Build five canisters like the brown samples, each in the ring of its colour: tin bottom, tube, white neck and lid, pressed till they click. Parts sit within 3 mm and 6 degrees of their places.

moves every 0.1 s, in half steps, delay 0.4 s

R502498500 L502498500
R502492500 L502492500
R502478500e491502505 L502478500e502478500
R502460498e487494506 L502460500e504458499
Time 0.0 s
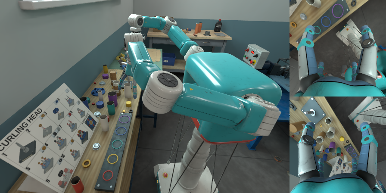C535 R487588491500600500507500400126t500427623i572500623m500572623r428500623e542547536 L489595404501600500493500600126t500573623i573500623m500427623r427500623e512557337

R502450500e487486504 L502448500e504448501
R502448500e488482502 L502448500e504452501
R502450500e490480501 L502450498e504452501
R502458500e490480501 L502458500e502460500
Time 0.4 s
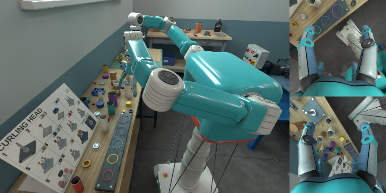C535 R487585491500600500506500400126t500427623i572500623m500572623r428500623e541547536 L489592404501600500493500600126t500573623i573500623m500427623r427500623e512555337

R502468500e492482503 L502466500e500464498
R502480500e494490503 L502478500e498474498
Re494502501
hold
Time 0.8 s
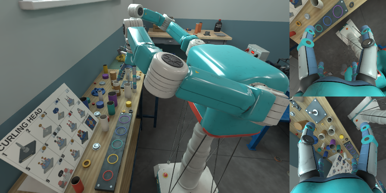C535 R487575491500600500506500400126t500427623i572500623m500572623r428500623e539543536 L489582404501600500493500600126t500573623i573500623m500427623r427500623e513544337

L502498500
hold
hold
B500500502
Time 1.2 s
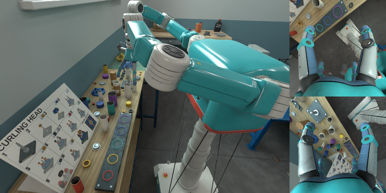C535 R487571491500600500506500400126t500427623i572500623m500572623r428500623e537541537 L489578404501600500493500600126t500573623i573500623m500427623r427500623e513538337

B500500506
B500500514
B500500522
R502496498 B500501528
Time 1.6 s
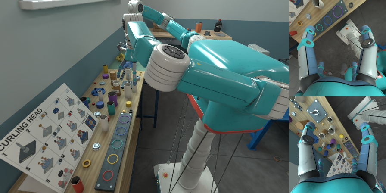C535 R487571491500600500506500400126t500427623i572500623m500572623r428500623e537541537 L489578404501600500493500600126t500573623i573500623m500427623r427500623e513539337

L502496498 B500502533
B500503539
R500498498 B500504545
B500505550
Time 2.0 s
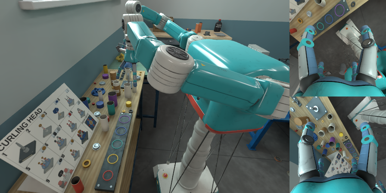C535 R484571487500600500511500401126t500427623i572500623m500572623r428500623e533541536 L489578401501600500489500599126t500573623i573500623m500427623r427500623e515539335

L500498498 B500507555
B500509559
B500511564
R500498498 B501513569
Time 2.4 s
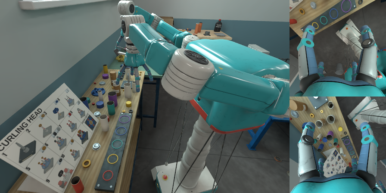C535 R476571476500600500521500402126t500427623i572500623m500572623r428500623e518541529 L490578391501600500479500598126t500573623i573500623m500427623r427500623e523539328

R500498498500498500500 B501515575
B502517577
B503519579
L500498498 B503521576
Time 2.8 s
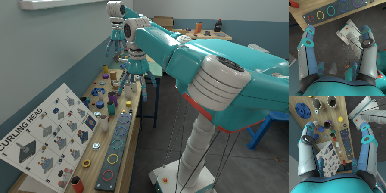C535 R464571454500600500539500408126t500427623i572500623m500572623r428500623e498541516 L495578373501600500460500592126t500573623i573500623m500427623r427500623e537539319

B503524572
B502526575
B502529574
R500498498 B502532575
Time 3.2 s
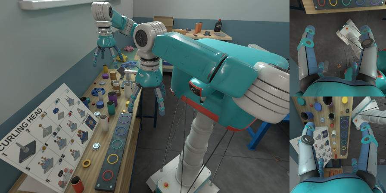C535 R455571422500600500562500421126t500427623i572500623m500572623r428500623e472541492 L504578352501600501439500579126t500573623i573500623m500427623r427500623e559539310

B502534576
B501537568
B500540563
B500544560
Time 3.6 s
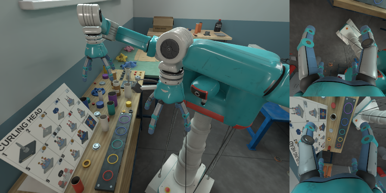C535 R452571389500600500579500439126t500427623i572500623m500572623r428500623e453541461 L518578333500600501421500561126t500573623i573500623m500427623r427500623e581539305

B500547557
R502498498 B500549554
B500551550
B499554545
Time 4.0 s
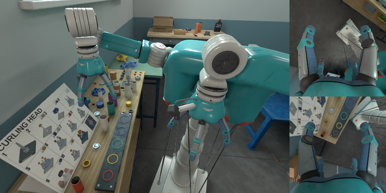C535 R458571354500600500592500462126t500427623i572500623m500572623r428500623e440541423 L536578317500600501408500539126t500573623i573500623m500427623r427500623e605539307

B498557541
B498559536
B498561531
B498563526
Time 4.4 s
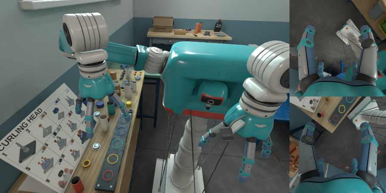C535 R469571328500600500598500480126t500427623i572500623m500572623r428500623e437541388 L553578307500600501402500520126t500573623i573500623m500427623r427500623e624539312

R498496504 B498565523
B498566531
B498566542
R504498501 B500566546
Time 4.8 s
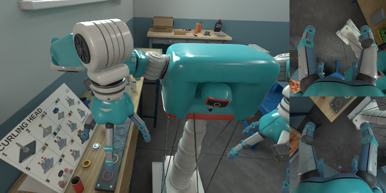C535 R482571308500600500600500497126t500427623i572500623m500572623r428500623e440541362 L568578301500600501400500503126t500573623i573500623m500427623r427500623e637539318

B503567540
B506567522
R500498498500502500500 B507568490
B501569472
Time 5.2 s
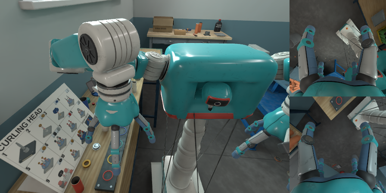C535 R486571305500600500600500502126t500427623i572500623m500572623r428500623e442541358 L572578303500600501400500499126t500573623i573500623m500427623r427500623e640539321

R486494516 L488494517 B489568482
R500494518 B477563506
B470562496
B462561484
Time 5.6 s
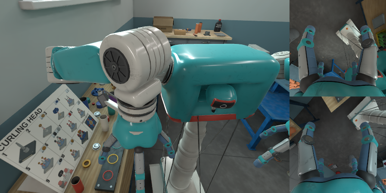C535 R491572299499600501600501505126t500427623i572500623m500572623r428500623e446541345 L577578299499600502400499495126t500573623i573500623m500427623r427500623e647539326

B453560477
L497492512 B446557474
R505492511 B441554470
B437552465
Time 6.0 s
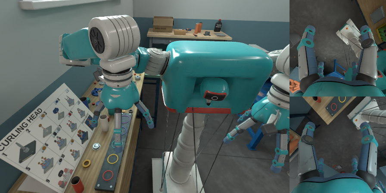C535 R484571319500600500600500498126t500427623i572500623m500572623r428500623e442541372 L571578313500600501400500502126t500573623i573500623m500427623r427500623e639539330

B434550460
L498500502 B433548458
B432544461
B432540464
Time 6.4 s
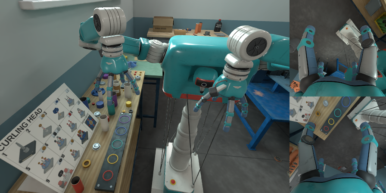C535 R475571360500600500599500483126t500427623i572500623m500572623r428500623e441541418 L559577341500600501401500517126t500573623i573500623m500427623r427500623e630539348

B435538464
B439536467
B444533474
B450530481
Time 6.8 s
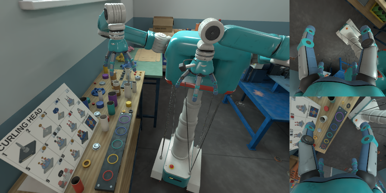C535 R471571415500600499593500464126t500427623i572500623m500572623r428500623e448541473 L550578380500600501407500536126t500573623i573500623m500427623r427500623e621539369

B459528488
B469527496
B479526504
R499498494
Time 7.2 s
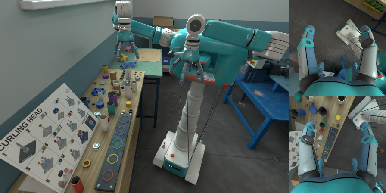C535 R474571451500600500587500452126t500427623i572500623m500572623r428500623e462541517 L548578406500600501412500548126t500573623i573500623m500427623r427500623e617539388

hold
L501498494
hold
R501496510
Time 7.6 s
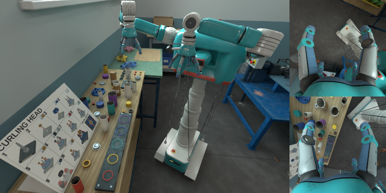C535 R478571471500600499584500445126t500427623i572500623m500572623r428500623e471541538 L548578421500600500416500554126t500573623i573500623m500427623r427500623e616539398

hold
hold
hold
hold
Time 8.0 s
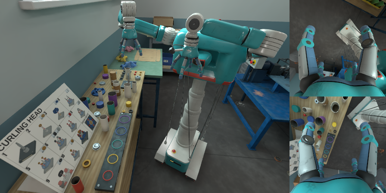C535 R479571466500600500585500448126t500427623i572500623m500572623r428500623e470541534 L550578418501600501414500552126t500573623i573500623m500427623r427500623e619539399

hold
R501512504t500505500i495500500m500495500r505500500 B500500500
R499530506t500512500i488500500m500488500r512500500
R492550513500502500500t500511500i489500500m500489500r511500500
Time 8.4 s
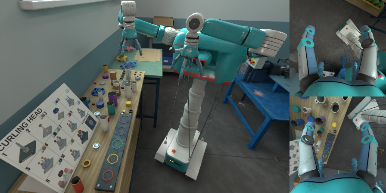C535 R479571466500600500585500448126t500427623i572500623m500572623r428500623e470541534 L551578418500600501414500552126t500573623i573500623m500427623r427500623e619539399

R490558531t500509499i490500499m500490499r510500499
R483558556500504500500t500506499i490500499m500490499r510500499
R468556575500508500500t500505500i489500500m500489500r511500500
R459546584498510500500t500505500i488500500m500488500r512500500
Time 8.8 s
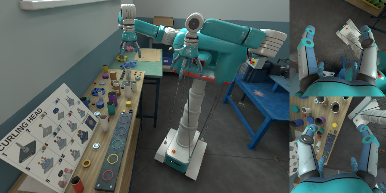C535 R478576466500600500585500448115t500436624i564500624m500564624r436500624e469542535 L550578417501600501414500552126t500573623i573500623m500427623r427500623e619539398

R458530591498510500500t500506500i488500500m500488500r512500500
R459516598500508500500t500508500i488500500m500488500r512500500
R459508600500508500500t500509500i495500500m500495500r505500500
R457504597500510498500t500509500i495500500m500495500r505500500
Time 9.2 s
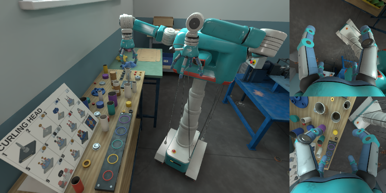C535 R473589480500600500583500444094t500444623i552500623m500552623r448500623e471544548 L551578418500600501414500552126t500573623i573500623m500427623r427500623e619539399

R455500597500510500500t500508500i496500500m500496500r504500500
R457498597500510500500t500502500i494500499m500494499r506500499e555476555
R459498598500510500500t500514497i477500494m500477494r523500494
R457498597500510500500t500503500i497500500m500497500r503500500
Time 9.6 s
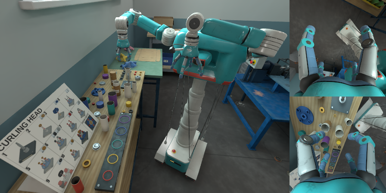C535 R465593498500600499580500440075t500452623i541500623m500541623r459500623e481538568 L551578419500600501414500552126t500573623i573500623m500427623r427500623e619539399

R455498597500510500500t500514497i486500496m500486496r514500496
R455498597500510500500t500497501i511500502m500511502r489500502
R455500599502510500500i510500502m500510502r490500502
R457498597502508500500e522500517
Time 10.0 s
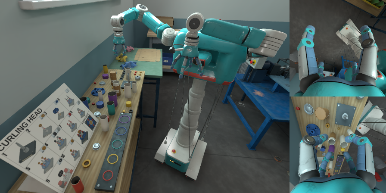C535 R455593522500600499574500433050t500464622i528500621m500528621r472500621e493532581 L551578419500600501414500552126t500573623i573500623m500427623r427500623e619539399

R457500597500508500500e516502514
R457504597500510500500e509504509
R457510597500510502500e501506506
R458522593500510502500
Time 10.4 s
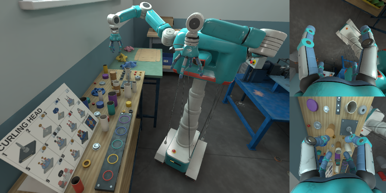C535 R445593543500600500569500428056t500464623i534500623m500534623r466500623e501529586 L551578418500600501414500552126t500573623i573500623m500427623r427500623e619539399

R459536587502508500500
R464554580502508500500
R467568570500508500500
R472578559500506502500
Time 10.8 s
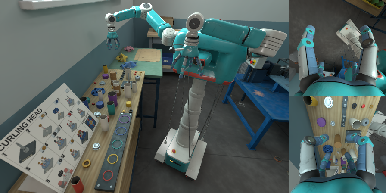C535 R436595564500600499564499423061t500463623i537500623m500537623r463500623e504530588 L551578418500600501414500552126t500573623i573500623m500427623r427500623e619539399

R478588548502504502500
R483594536502504500500
R487600527500504500500
R490602519
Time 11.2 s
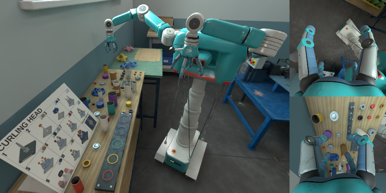C535 R429608581501600499559499420061t500463623i537500623m500537623r463500623e498533586 L551578418500600501414500552126t500573623i573500623m500427623r427500623e619539399

R494598515
R497588512
R499576508502502502500
R501560504e475540477
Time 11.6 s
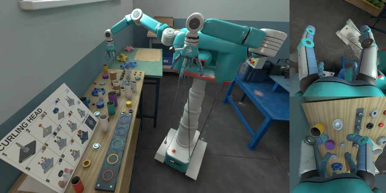C535 R425629588501600499557499418061t500463623i537500623m500537623r463500623e489539581 L551578418500600501414500552126t500573623i573500623m500427623r427500623e619539399

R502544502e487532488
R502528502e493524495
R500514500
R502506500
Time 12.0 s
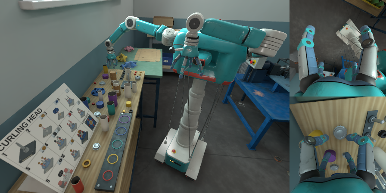C535 R425648590500600500557500418061t500463623i537500623m500537623r463500623e478548570 L551578418500600501414500552126t500573623i573500623m500427623r427500623e619539399

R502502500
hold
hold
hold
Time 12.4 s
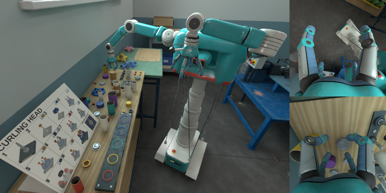C535 R425653591500600500557500418061t500463623i537500623m500537623r463500623e476554568 L551578418500600501414500552126t500573623i573500623m500427623r427500623e619539399

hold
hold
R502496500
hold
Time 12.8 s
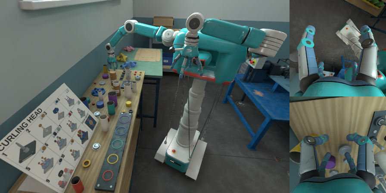C535 R425654591500600500557500418061t500463623i537500623m500537623r463500623e476554568 L551578418500600501414500552126t500573623i573500623m500427623r427500623e619539399

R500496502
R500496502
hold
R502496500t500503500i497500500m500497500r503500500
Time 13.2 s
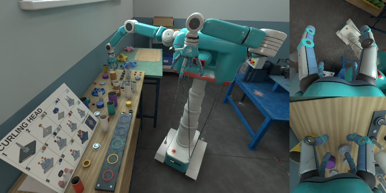C535 R425654591500600500557500418061t500463623i537500623m500537623r463500623e476554568 L551578418500600501414500552126t500573623i573500623m500427623r427500623e619539399

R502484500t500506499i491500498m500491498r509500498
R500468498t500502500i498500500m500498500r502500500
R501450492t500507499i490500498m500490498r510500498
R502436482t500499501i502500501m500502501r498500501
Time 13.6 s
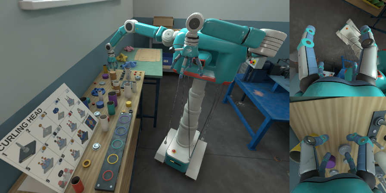C535 R425654591500600500557500418061t500463623i537500623m500537623r463500623e476554568 L551578418500600501414500552126t500573623i573500623m500427623r427500623e619539399

R504428466
R507426448498500498500i505500501m500505501r495500501
R507436428e526460515
R508450418500502498500
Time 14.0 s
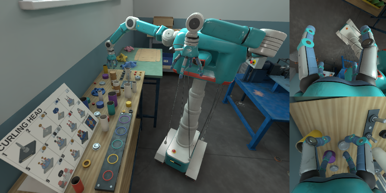C535 R425646589500600500557500418047t500469622i530500622m500530622r470500622e478549571 L551578418500600501414500552126t500573623i573500623m500427623r427500623e619539399

R509466412
R508476406
R510482405500502500500
R510488403
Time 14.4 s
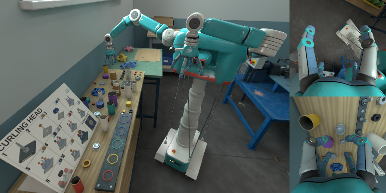C535 R426633579500600499557500418054t500466623i534500623m500534623r466500623e485539576 L551578419500600501414500552126t500573623i573500623m500427623r427500623e619539399

R510494403
R508496402
R508498402
R510498403500502500500
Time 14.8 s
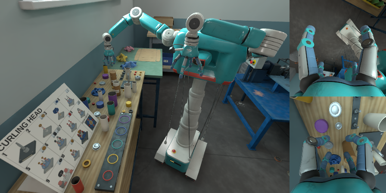C535 R427627556500600500556500417055t500466623i534500623m500534623r466500623e486537576 L551578419500600501414500552126t500573623i573500623m500427623r427500623e619539399

R510496405
R510496405
R509498414
R507496426498502500500
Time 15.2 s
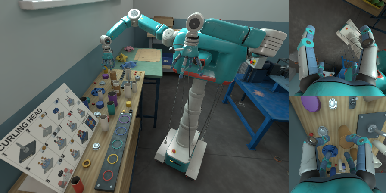C535 R429627534500600500555500417055t500466623i534500623m500534623r466500623e482540572 L551578418500600501414500552126t500573623i573500623m500427623r427500623e619539399

R505496444
R505496462
R505498480
hold
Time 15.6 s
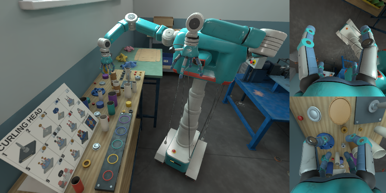C535 R430627516500600500555500416055t500466623i534500623m500534623r466500623e476546565 L551578418500600501414500552126t500573623i573500623m500427623r427500623e619539399

hold
hold
hold
R500498502
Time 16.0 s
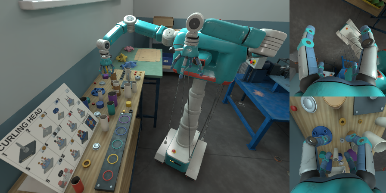C535 R431627507500600500554500416055t500466623i534500623m500534623r466500623e473549560 L551578418500600501414500552126t500573623i573500623m500427623r427500623e619539399

R499498504
hold
hold
hold
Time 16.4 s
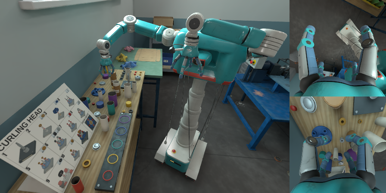C535 R431627507500600499554499416055t500466623i534500623m500534623r466500623e473549560 L551578418500600501414500552126t500573623i573500623m500427623r427500623e619539399

B504500501
B514500502
B528500505
B541500508
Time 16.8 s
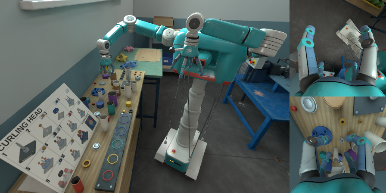C535 R431627508500600499554499416055t500466623i534500623m500534623r466500623e473549560 L551578418500600501414500552126t500573623i573500623m500427623r427500623e619539399

B551500509
B556500510
B557500511
R503496504500500500500 B553501509
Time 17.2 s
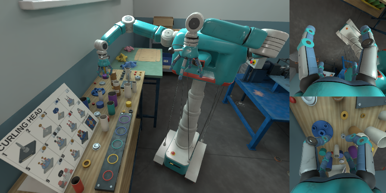C535 R427627499500600499555499416055t500466623i534500623m500534623r466500623e470548554 L548577412500600500414500551126t500573623i573500623m500427623r427500623e617539394

B546501507
B534502502
B519502499
hold
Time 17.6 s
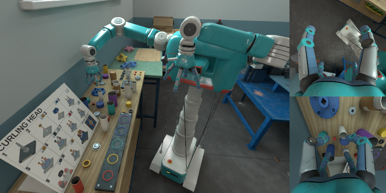C535 R416627475500600500557499418055t500466623i534500623m500534623r466500623e456549530 L539578390500600501412500548126t500573623i573500623m500427623r427500623e608539374

hold
hold
hold
hold
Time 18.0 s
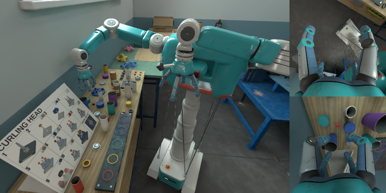C535 R409627458501600500559500419055t500466623i534500623m500534623r466500623e448549514 L533578376501600501412500547126t500573623i573500623m500427623r427500623e604539361

hold
hold
hold
hold
